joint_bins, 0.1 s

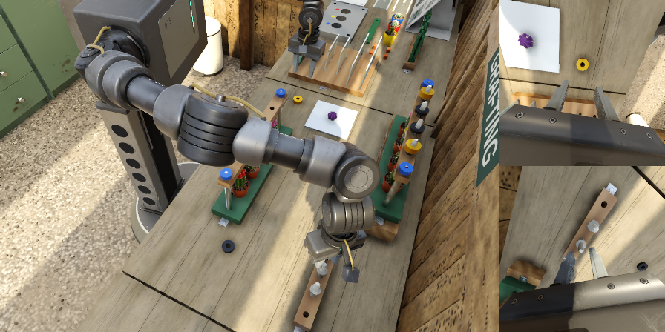R joints 106 31 -132 54 -70 31 -12, 640 -448 124, 0 0 -100, -82 -58 0, 28. L joints 112 31 -116 120 -68 9 -108, 459 218 122, 0 0 -100, -97 25 0, 48. Torso joints 710. Camera 570 -797 847, -18 60 -78, 96 29 0

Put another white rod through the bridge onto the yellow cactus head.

124 128 129 126 131 127 128 65 128 128 128 128 128 128 128 111 128
